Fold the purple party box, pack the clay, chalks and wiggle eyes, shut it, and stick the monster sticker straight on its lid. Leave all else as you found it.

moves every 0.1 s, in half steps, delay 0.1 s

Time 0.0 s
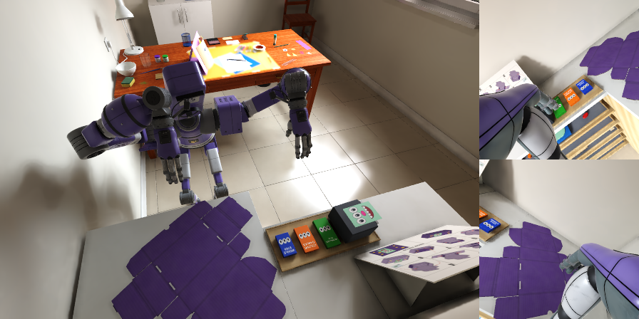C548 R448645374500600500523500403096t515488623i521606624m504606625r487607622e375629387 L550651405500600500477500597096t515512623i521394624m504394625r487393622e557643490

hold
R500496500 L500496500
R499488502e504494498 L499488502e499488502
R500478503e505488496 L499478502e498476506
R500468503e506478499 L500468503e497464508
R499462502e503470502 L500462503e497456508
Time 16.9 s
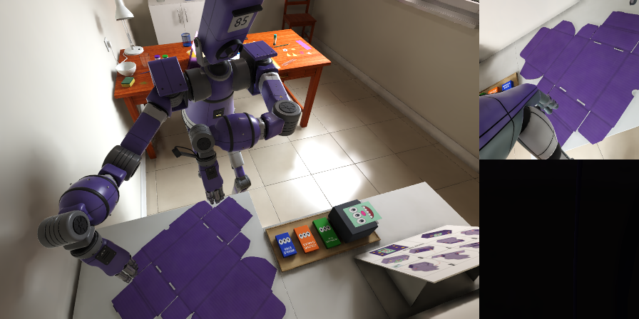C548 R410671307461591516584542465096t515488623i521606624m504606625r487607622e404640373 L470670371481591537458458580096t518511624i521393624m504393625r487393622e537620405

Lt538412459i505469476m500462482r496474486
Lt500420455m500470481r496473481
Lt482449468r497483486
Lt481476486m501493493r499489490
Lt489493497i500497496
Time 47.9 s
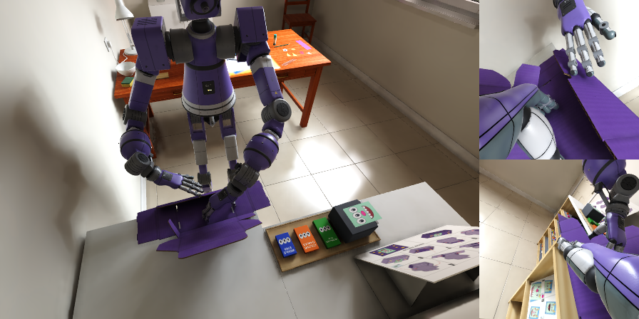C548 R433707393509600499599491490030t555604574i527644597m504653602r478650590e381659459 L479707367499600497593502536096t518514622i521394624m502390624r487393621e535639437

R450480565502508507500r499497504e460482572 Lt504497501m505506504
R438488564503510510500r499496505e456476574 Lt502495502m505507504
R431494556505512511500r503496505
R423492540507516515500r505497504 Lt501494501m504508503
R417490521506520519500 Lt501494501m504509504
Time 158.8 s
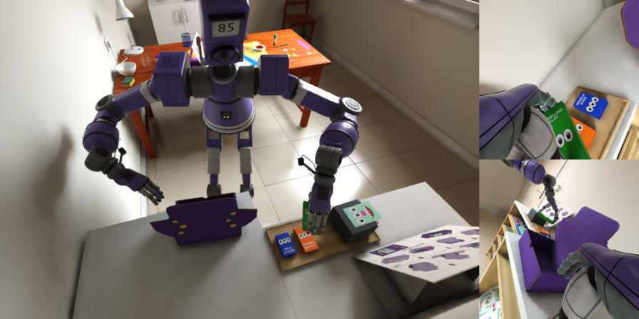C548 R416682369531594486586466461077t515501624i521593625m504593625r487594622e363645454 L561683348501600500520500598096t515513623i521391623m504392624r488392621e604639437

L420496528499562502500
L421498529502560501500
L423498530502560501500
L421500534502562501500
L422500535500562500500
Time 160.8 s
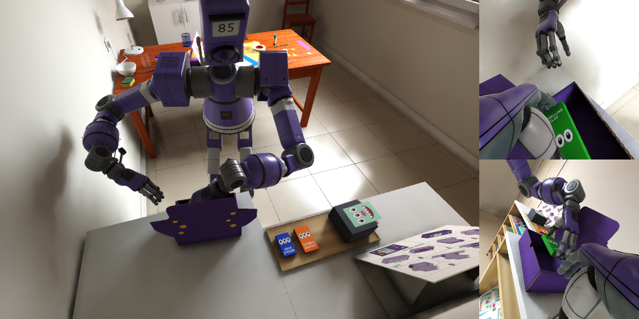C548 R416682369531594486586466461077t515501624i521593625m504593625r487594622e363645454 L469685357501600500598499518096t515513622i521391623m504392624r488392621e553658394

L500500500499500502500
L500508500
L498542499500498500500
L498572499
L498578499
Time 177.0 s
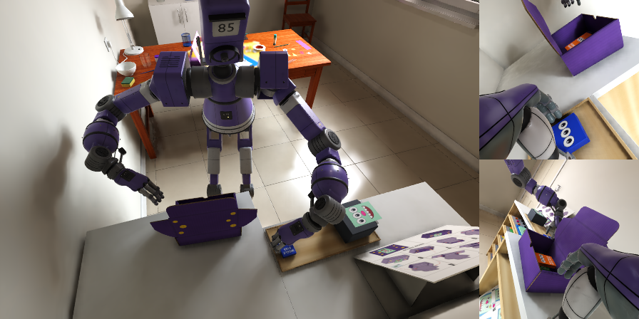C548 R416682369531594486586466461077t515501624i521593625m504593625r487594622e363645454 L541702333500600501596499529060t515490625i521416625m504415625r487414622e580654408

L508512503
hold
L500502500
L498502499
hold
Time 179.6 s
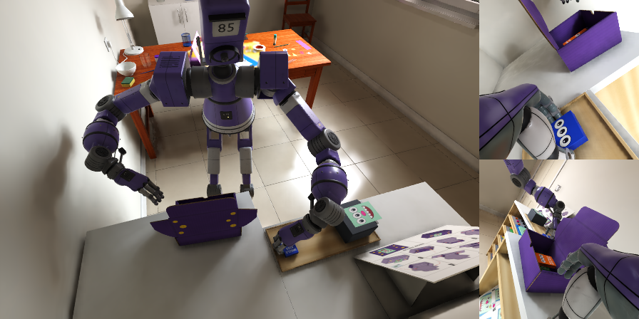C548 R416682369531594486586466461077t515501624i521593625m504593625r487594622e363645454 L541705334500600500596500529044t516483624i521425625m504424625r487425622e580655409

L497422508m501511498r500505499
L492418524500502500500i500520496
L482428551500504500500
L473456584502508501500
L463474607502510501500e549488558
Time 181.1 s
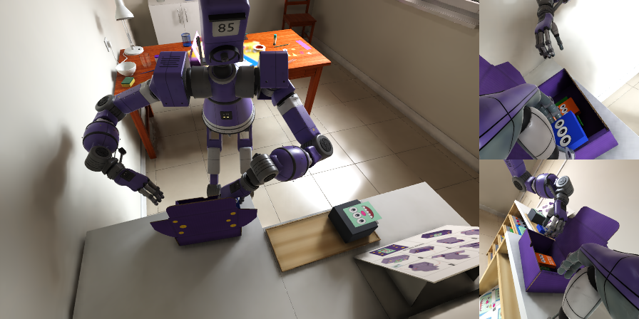C548 R416682369531594486586466461077t515501624i521593625m504593625r487594622e363644454 L489683361501600501598499519043t516483624i521425626m504425625r487425622e573657404

L389510476
L415510480
L463504490
hold
hold
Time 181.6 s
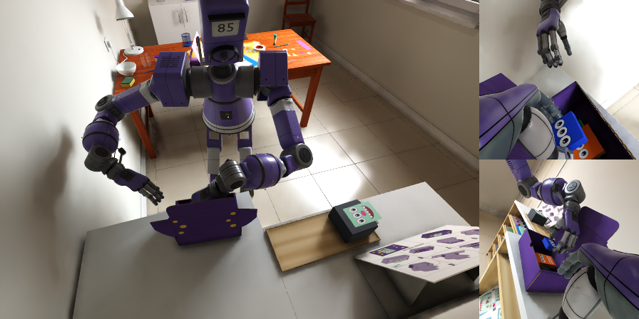C548 R416682369531594486586466461077t515501624i521593625m504593625r487594622e363644454 L468685356501600501598499519043t515484624i521426626m504425625r488425622e552658394

hold
hold
L500528500
L500554500
L500554500
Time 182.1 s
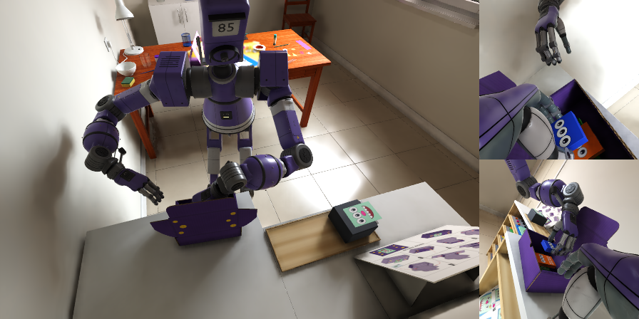C548 R416682369531594486586466461077t515501624i521593625m504593625r487594622e363644454 L468689356500600500598500519043t515484624i521426626m504425625r488425622e552659395

L500540500
L500532500
L500524500
L502514501
L500506500
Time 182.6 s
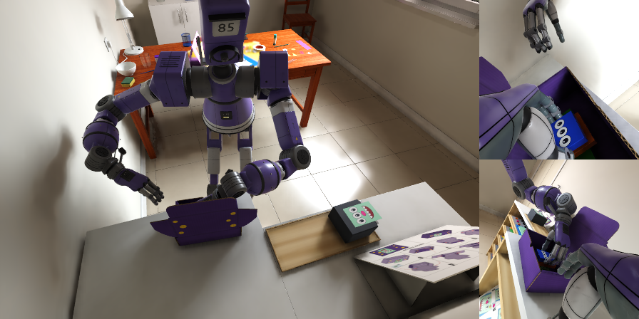C548 R416682369531594486586466461077t515501624i521593625m504593625r487594622e363645454 L468699356500600500598500519043t515484624i521426626m504425625r488425622e552664398

L500500500
hold
Lt501475494i499514497m500507498r500503499
Lt500491499i500505499m500503499r500501500
Lt500501500i500499500m500499500r500499500
Lt500501500i500499500m500499500r500499500
Lt500501500i500498500m500498500r500498500
Lt500501500i500498500m500498500r500497500
Lt500504500i500495500m500494500r500494500
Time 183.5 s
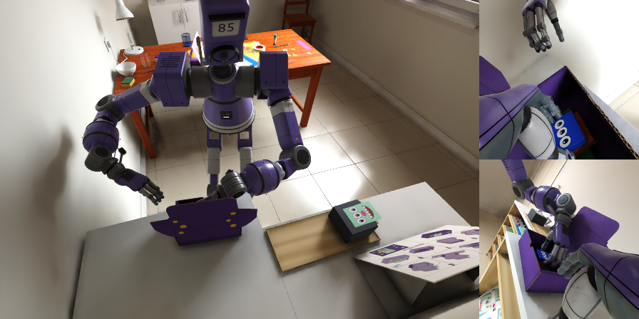C548 R416682369531594486586466461077t515501624i521593625m504593625r487594622e363645454 L468699356500600500598500519048t515487625i521423626m504423625r487423622e552664398

Lt500508500i500492500m500492500r500492500
Lt500505500m500494500
Lt500502500
Lt500499500i500499500
hold
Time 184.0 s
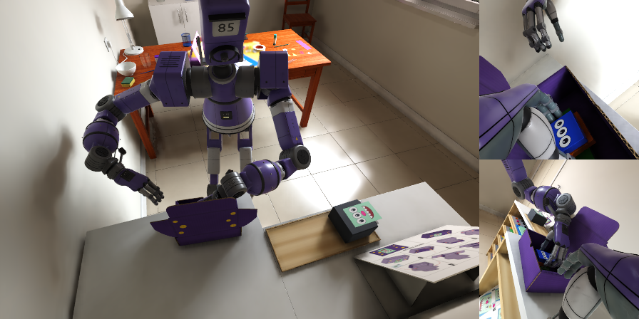C548 R416682369531594486586466461077t515501624i521593625m504593625r487594622e363645454 L468699356500600500598500519062t515493625i521415626m504415625r487415622e552664398

Lt500499500
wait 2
L500468500e505482489
L504436501500498500500
L520430507498492503500
L540442517498484506500
L565458526497474510500
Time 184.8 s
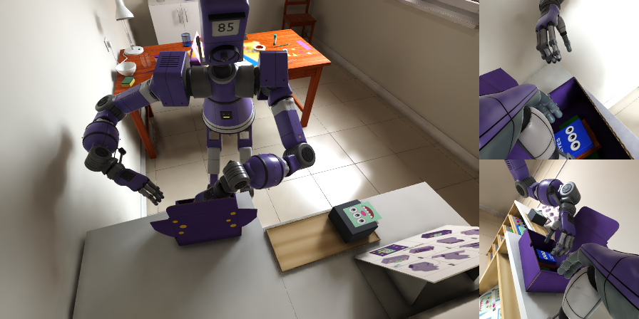C548 R416682369531594486586466461077t515501624i521593625m504593625r487594622e363644454 L471686357499600499597502523061t515492625i521415626m504415625r487415622e555660397

L584472534495468514500
L592480537495464514500
L594482537495462514500
L594482537495462514500
L587484537493464512500
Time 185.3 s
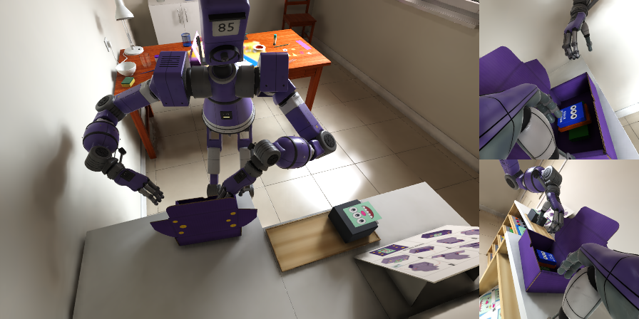C548 R416682369531594486586466461077t515501624i521593625m504593625r487594622e363645454 L494679366487599491584516553061t515491625i521415626m504415625r487415622e580661414

L551490522497480508500
L515498506
hold
hold
L500498500
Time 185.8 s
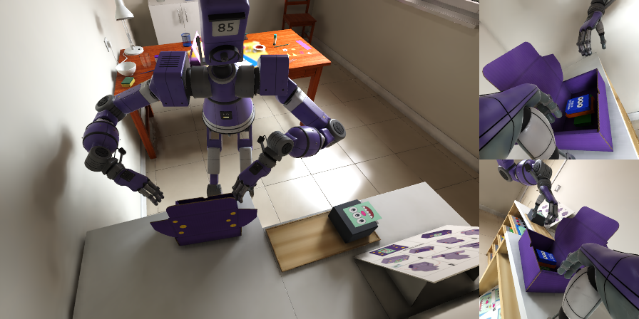C548 R416682369531594486586466461077t515501624i521593625m504593625r487594622e363644454 L503677370484598487575521562061t515491625i521415626m504415625r487415622e591657427

R500488500499500502500e507510500 L500488500498500499500e498492499
R501472498e516514502 L500472497e499478502
R500456497497500500500e519502501 L500456497497500500500e496462505
R498446499e517488500 L500448500e496454505
R500444500e516480499 L500446500e495452504
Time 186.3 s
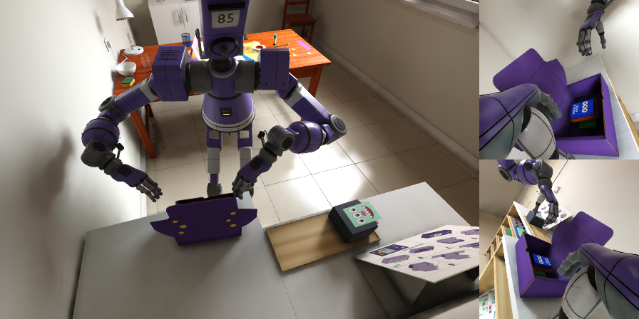C548 R416675369531594485586466462077t515501624i521593625m504593625r487594622e365646454 L504669370484598485576522562061t515491625i521415626m504415625r487415622e591652427

R500450500500500500500e514476498 L500450500e495452506
R500456500e513474499 L500456500e496454509
R500460500e513472499 L500462500e496454512
R502462501e514472501 L500462500e495454514
R502468501e517474500 L499466502e494456515
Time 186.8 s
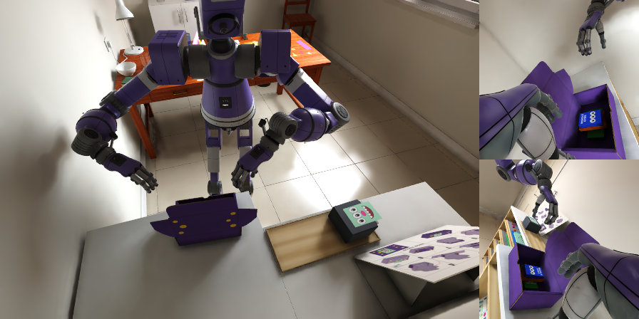C548 R416661369531594484586465462077t515501624i521593625m504593625r487594622e369639454 L504656370484598486576522562061t515491625i521415626m504415625r487415622e590639429

R499482502503500500500e520478500 L499482502e493460520
R499500502504500501500e516492499 L500500503503500500500e494482515
R500508503 L502506501
hold
hold
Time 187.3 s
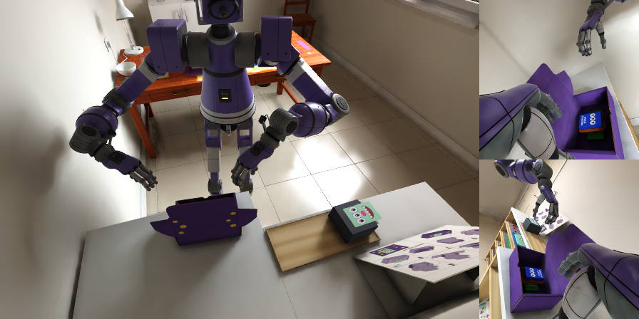C548 R417660370531594487586467461077t515501624i521593625m504593625r487594622e373635454 L504654370484598487576520562061t515491625i521415626m504415625r487415622e588632433

hold
R539510487498496496500t500503500i500497500m500498500r500499500 L515498486509484512500t500498500i500502500m500502500r500502500
R578526475497492490500t500509500i500491500m500492500r500493500 L533498475517470525500t500493500i500507500m500508500r500508500
R594532470495492489500t500513500i500487500m500488500r500489500 L541500471519466529500t500489500i500511500m500512500r500512500
R595532473495492489500t500513500i500487500m500488500r500489500 L540498472520466527500t500489500i500512500m500512500r500512500
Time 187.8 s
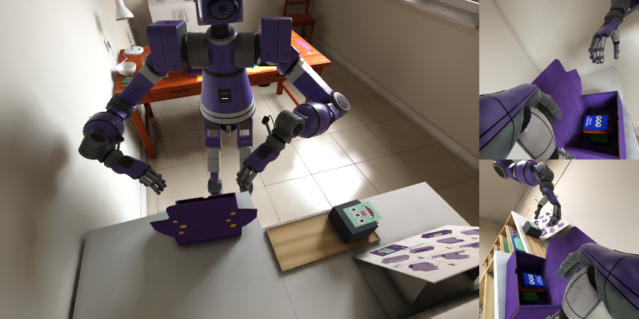C548 R427663366535593487586462465067t515506624i521587625m504588625r487590622e377639450 L508653367474596492563523574053t515488625i521419626m504420625r487419622e590632435

R592532473495492489500t500511500i500488500m500488500r500489500 L537498473520466527500t500490500i500505500m500505500r500505500
R590532472495492489500t500510500i500488500m500488500r500488500 L537498473519464529500t500497500i500506500m500504500r500504500
R593532471493492490500t500509500i500488500m500488500r500488500 L537500473519464529500t500497500
R592534473494492491500t500509500i500488500m500488500r500487500 L537500473520466527500t500498499i500503499
R581540475496494492500t500509500i500495500m500495500r500492500 L533502472520466527500t500491498i500505499m500503499r500501500
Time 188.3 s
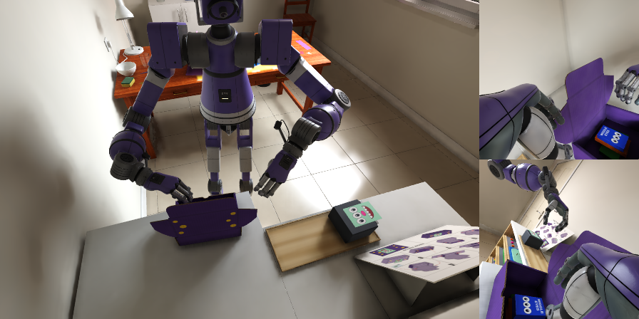C548 R454672359545588486584452474031t515523624i521567625m504569625r487571622e392649440 L517653360451587497529519594032t515477625i521430626m504430625r487429622e592633441

R567546480496496492500t500508500i500496500m500495500r500494499 L525502469519464529500t500499500i499500500m500501500
R552558486t500502499i500497499m500498499r500496499 L516504465516464529500i500499500
R538566488t501511497i500491498m500494499 L508506462514464528500
R523562492500500500500t500502500i500499500m500498500 L502508467512470524500i500499500
R514552495t500507499i500498500m500498500 L500506473510476520500
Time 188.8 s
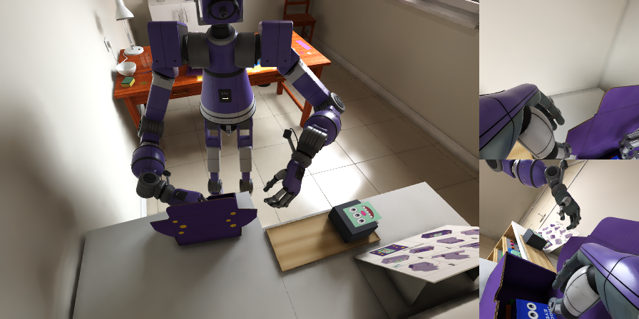C548 R469686354550586486582448477015t515531623i521560624m504562625r487562621e407655434 L522653351432573492496507600029t515475624i521431625m504431625r487430622e589638443

R507542498t499496501i500504501m500501500 L499506482507480515500
R501534498t500498501m500501500 L498506486505484511500
R498520499 L499504492502492507500
Rt499492503
Rt498488504
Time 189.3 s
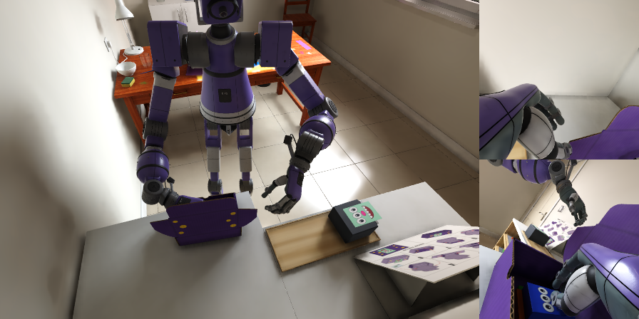C548 R470695353550585486582448477005t516542621i521561625m504561625r487562621e411656433 L521655346425564484479499598030t515476624i521431625m504431625r487430622e585643443

Rt498485504
Rt497483505
Rt497481505
Rt497479505 L500498497
Rt497478504 L500496497
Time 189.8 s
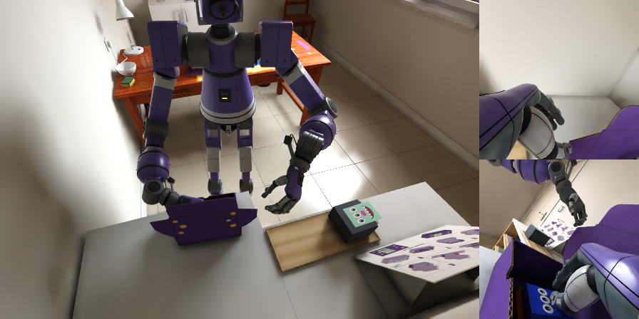C548 R470695353550585486582448477006t516541622i521561625m504561625r487562621e411656433 L521655346425564484479499598030t515476624i521431625m504431625r487430622e585643443

Rt497477504
Rt497475504
Rt497474504
Rt496473504
Rt496472504 L492508494
Rt496471504 L475524489500504500500
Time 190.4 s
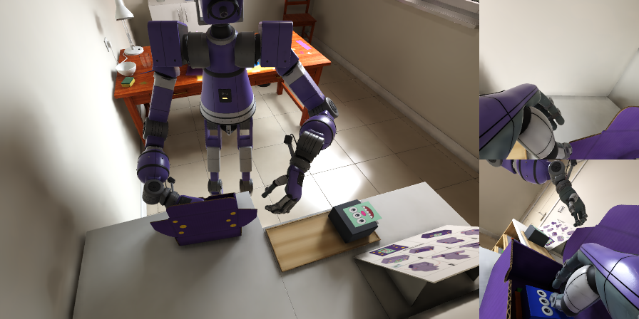C548 R471694353551585486582447477008t516538623i521561625m504561625r487562621e411656433 L521654345425564484479499598030t515476624i521431625m504431625r487430622e585643443

Rt496470503 L463534486500506500500
Rt496469503 L461536486501504498500
Rt496469503 L461534489
Rt495468503 L459534492
Rt495467503 L468526494
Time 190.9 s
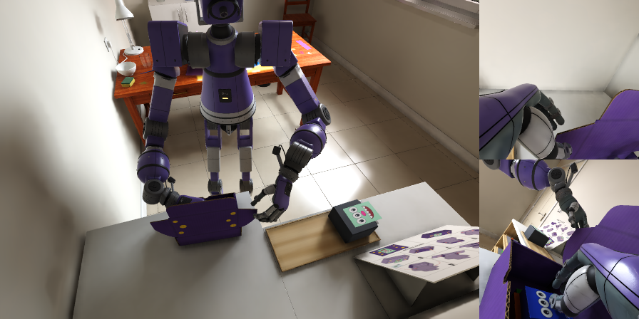C548 R471694353551585486582447477010t516537623i521561625m504561625r487562621e412656433 L513662343425564487482499598030t515476624i521431625m504431625r487430622e578647439

L484512495
Rt495466502
Rt495466502
Rt495466502
Rt495466502 Lt500495500i500504500m500505500r500505500
hold
Lt500495500i500504500m500505500r500506500
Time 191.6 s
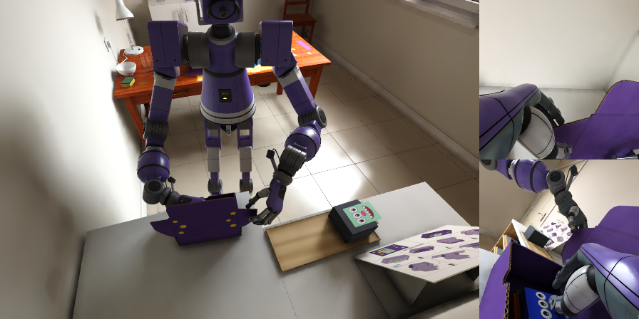C548 R471694353551585486582447477011t516535624i521561625m504561625r487562621e412656433 L508666342425565487482499598028t515475624i521431625m504432625r487431622e574649438

Rt495465501 Lt500495500i500504500m500505500r500506500
Li500504500m500505500r500506500
Lt500496500i500505500m500505500r500506500
Lt500496500i500505500m500506500r500506500
Lt500495500i500505500m500506500r500506500
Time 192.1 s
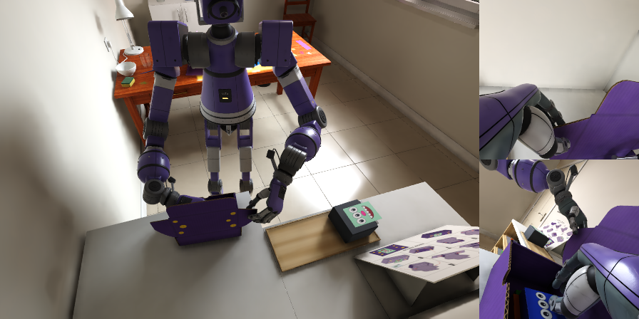C548 R472694353551585486582447477012t516534623i521561625m504561625r487562621e412656433 L508666342425564487482499598013t515467624i521438625m504440626r487440622e574649438

Lt500495500i500505500m500506500r500506500
Lt500495500i500505500m500505500r500505500
Rt495466502 Lt500495500i500505500
Rt495467503 Lt500500499i500505500m500501499r500501499
Lt501488496i500505498m501504498r501503499
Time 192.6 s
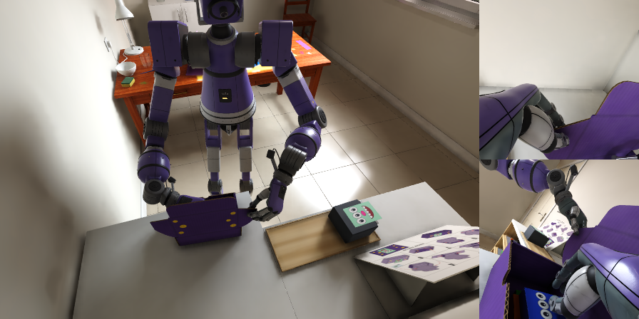C548 R472694353551585486582447477012t516534623i521561625m504561625r487562621e412656433 L508666342425564487482499598001t515463625i521446626m504447626r487448622e574649438

Rt495468503 Lt502477490i499510495m501508496r501504498
Lt504468485i499514492m501510495r501505498
hold
L496502505500488500500i499515493m500510495
L491502516500464500500t503471486
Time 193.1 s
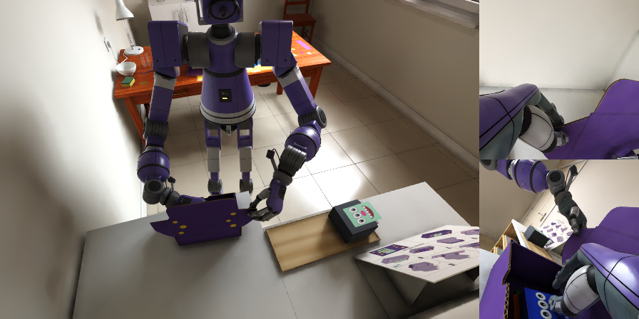C548 R471693353551585486582447477012t516535624i521561625m504561625r487562621e412656433 L508666342425565487482499598000t516460624i521448625m504448626r488449622e574649438

L488502523498446499500
Rt494468502 L485502524498440499500
L482502521499438502500
L480504520502438501500e384540536
L477504518502438501500e410520511
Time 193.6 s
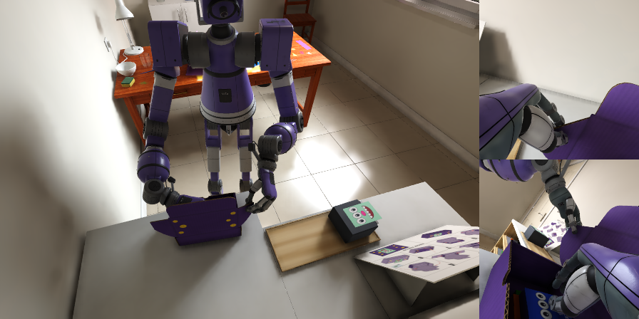C548 R471693353551585486582447477012t515535624i521561625m504561625r487562621e412656433 L506666347439564454440500580000t515460624i522448625m503448626r488448622e553664452

Rt494467501 L475504514500438500500e432508487
L475502511500438500500e440500466
R493522502 L471504509502438501500e441492449
Rt495467502 L476502505500452500500e454488454
L487502501500476500500e477492473
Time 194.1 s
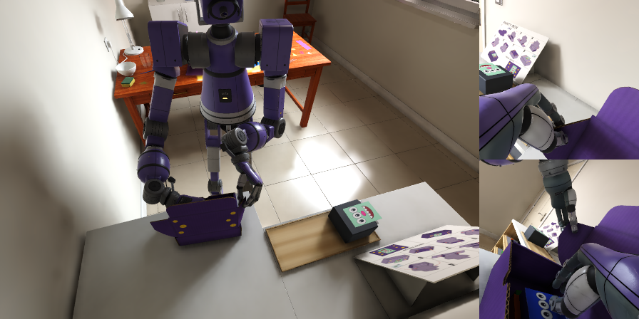C548 R471694353551585486582447477012t515534623i521561625m504561625r487562621e412656433 L502666351473564428406500535000t515460624i522448625m503448626r488448622e535666447

hold
hold
L496504499t502477490i498511495m502508496r501504498
L493504502500502500500t501492498i499504499m501503499r500501499
L492506504500504500500t500501500i500499500m500499500r500499500
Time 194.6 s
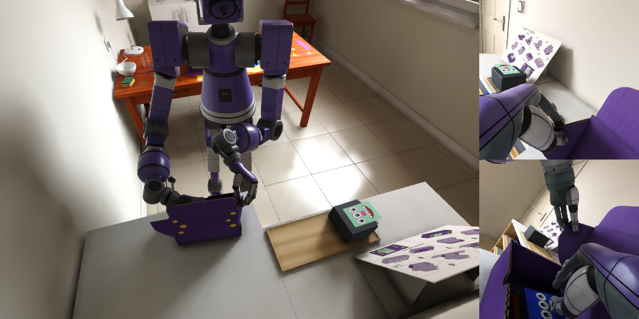C548 R471694353551585485582447477012t515534623i521561625m504561625r487562621e412656433 L501666351481564426403500525000t515460624i522448625m503448626r488448622e532665444

Rt496467502 L493506502502504501500t500501500i501499500m499499500r500498500
L492506504502506501500t500502500i501499500m499498500r500498500
L490506503t500502500i500498500m500498500r500498500
L488506503500506500500t500506500i500495500m500493500r500493500
L485506504500506500500t500511500i500488499m500488499r500490500
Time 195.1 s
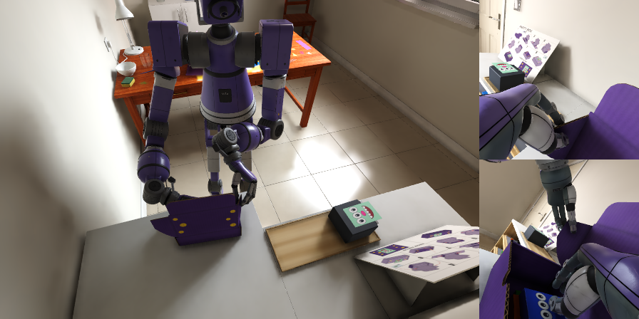C548 R471693353551585485582447477013t515534623i521561625m504561625r487562621e412656433 L500667353478564427404500529002t516462624i522445625m502445626r488446622e533665446

L475510504499508502500t500512500i500485499m500483498r500486500
Rt496468502 L463514503496512502500i499486499m501487498r500495499e511498495
L458518499493514502500i498490499m502491499r500494499e524496488
Rt496469503 L458520494490514503500m502499500r500496500e517496490
L459520482492512504500i498502499m501504501
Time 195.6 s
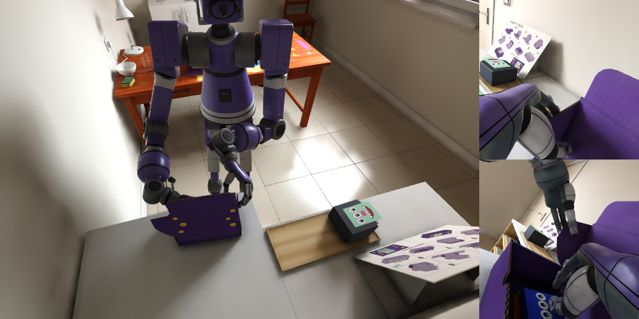C548 R471693353551585485582447477013t515534623i521561625m504561625r487562621e412656433 L492669354470561427407500538036t515475624i521422625m503426624r488433621e535665446

L460518470495508504500i499507500r500499500
L467514461i500511500m500504501r500501500
L476512452i500512500
L485510449i500509500
L490508453i501506501
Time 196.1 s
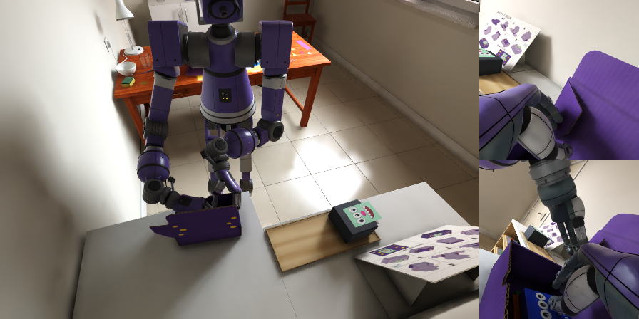C548 R471693353551585485582447477012t515535624i521561625m504561625r487562621e411656433 L483673346465557426409500543032t515476624i519427624m504430626r487430621e531664441

L499502487e503496490
L508496523e519506514
Rt495468501 L512494541i501498501e521512528
L512492544i501497501e520512530
L514492542i501496501
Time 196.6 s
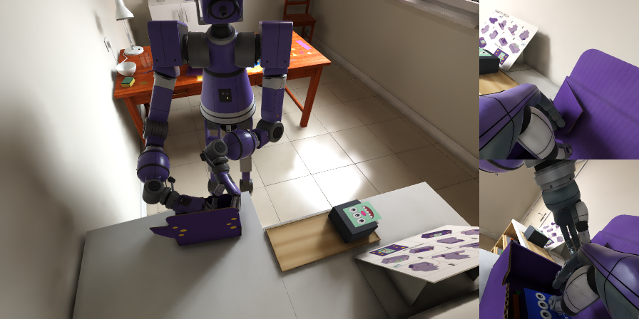C548 R471693353551585485582447477012t515535624i521561625m504561625r487562621e411656433 L484673347465557426410500543029t515476624i520434625m504431626r488430622e532664441

Rt496469502 L517492537501502498500
L525490531502508497500i501497500
L532488521504510498500
L541488512507512498500
Rt496469502 L543488509508516496500i499500500
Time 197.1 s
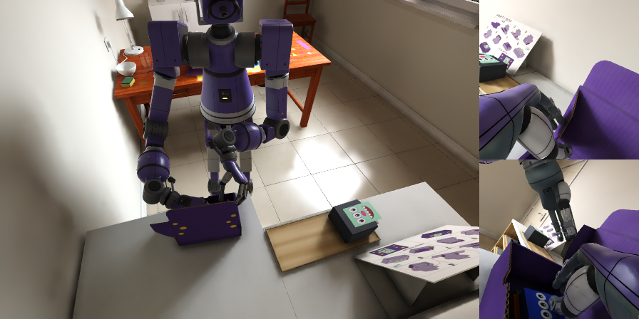C548 R471694353551585485582447477012t515534623i521561625m504561625r487562621e412656433 L490670357462559429412500547031t515476624i522430626m504431626r488430622e541665448

L544486508508516496500i499501500
L541486508505514496500
L524492505504508498500
hold
hold
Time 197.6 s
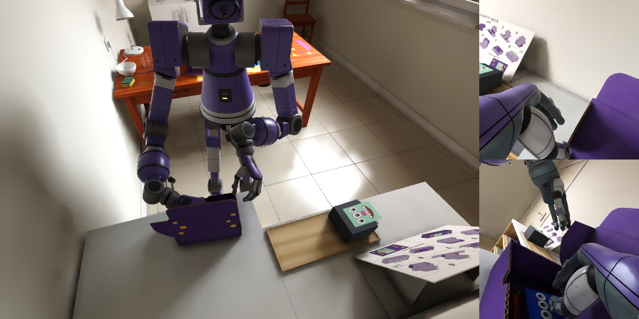C548 R471694353551585485582447477013t515534623i521561625m504561625r487562621e412656433 L500666360456564437418500558031t515476624i521430626m504431626r487430622e554663450

hold
Rt496469503
hold
L500502497
L498504496
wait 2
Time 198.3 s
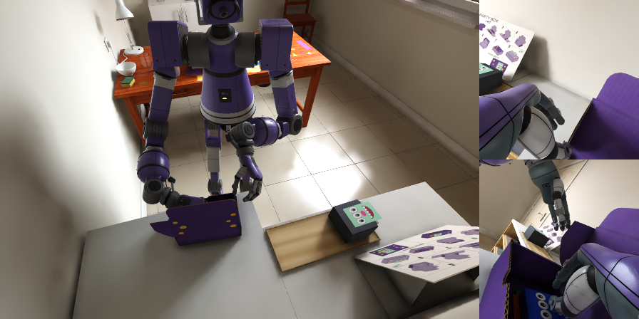C548 R471693353551585485582447477012t515534624i521561625m504561625r487562621e411656433 L500667359456564437418500558031t515476624i521430626m504431626r487430622e554663450

hold
R489504505t496460500i500508500m500508500r500508500 L510500500512524491500t500495500i500506500m500506500r500505500
R485486507t496458499 L519498501522546484500
R485476507t498463498 L523494502524554481500t500495500i500506500m500506500r500505500
R484470505t499475498 L525496503526556482500t500495500i500504500m500504500r500505500
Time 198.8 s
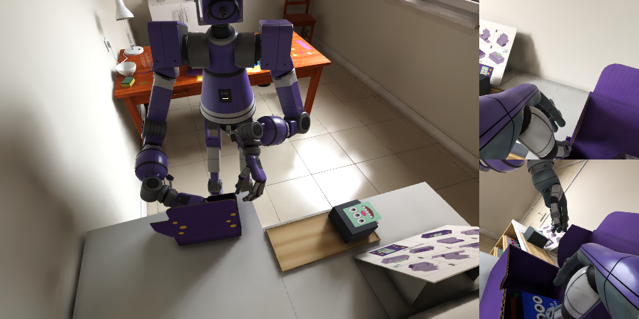C548 R470690354550585486582448477041t513512625i521568625m504568625r487569621e410656433 L502667360449574455432499574021t516472624i521435626m504436626r488434622e561660447

R486464505t501493499 L522498504526554482500t500497499i500503499m500501499e576436457
R488458503t502521501 L522496504526554482500t500491497i500507498m500503498
R485462504t502527501 L519500504524554481500t500499500i500502500m500501500
R478464503503500502500t502523500 L514500505517554480500t500495499i500503499m500502500
R466468502509502504500 L502504507507556480500t500492498i500504499m500503500
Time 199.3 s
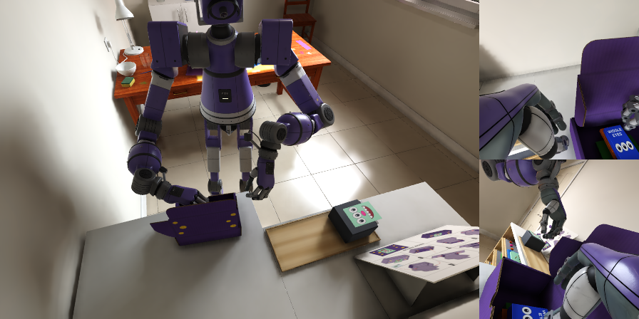C548 R466681354549586486583449477042t514512625i521569625m504569625r487570621e404654435 L507667363451587495471489595009t516465623i521442625m504440624r488438622e579644436

R454474498515504506500 L491508508496556482500t499502501i500497500m500499500
R447478498518504509500t500502500 L486510512489556482500i500496501
R442480497518502509500 L483510513486556482500
R440482498518504509500 L483510513485556484500t500503501
R440482498519504511500 L481510513485558484500
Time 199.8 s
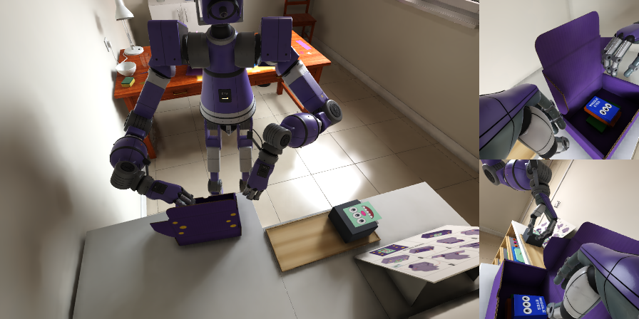C548 R453673355543590496585458469031t515524624i521569625m504569625r487570621e396648432 L506669366472595513522494597013t515467624i521439625m504439625r488438622e583637431

R441480496519504511500 L479510515482558484500
R440478493521506508500 L477510511482554487500
R441476489522516504500 L469512502479546495500
R446472483523528499500 L456512492475534504500
R448466477525540493500 L441512482472524514500
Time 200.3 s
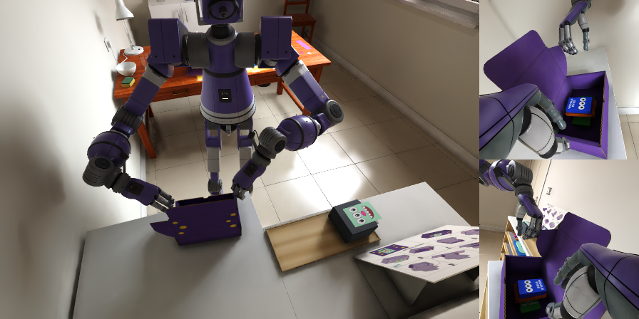C548 R435667353537592511583472452030t515524624i521569625m504569625r487570621e389640428 L499672368488599503569506572014t515468625i521439625m504439625r488438622e582635427

R450462471524550488500 L431512472469516525500
R449460468525554486500 L426514468467512528500
R451462469525554486500 L428516467469510529500r500499500
R458466466525552483500e478484509 L430524466471508526500
R468474462526550482500 L440536471477506521500
